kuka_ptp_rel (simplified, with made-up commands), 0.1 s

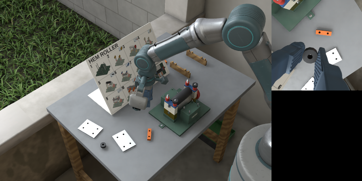R joints -26 30 101 1 49 -11, 521 248 188, 0 1 -100, -60 80 1, 23. Torso joints 193. Base. Camera -177 817 1189, 56 -42 -72, -62 -78 -3

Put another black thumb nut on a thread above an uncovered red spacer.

PTP_REL {A1 1.22, A2 -1.16, A3 1.13, A4 -0.35, A5 0.07, A6 -9.76}
GRIP(0.0)
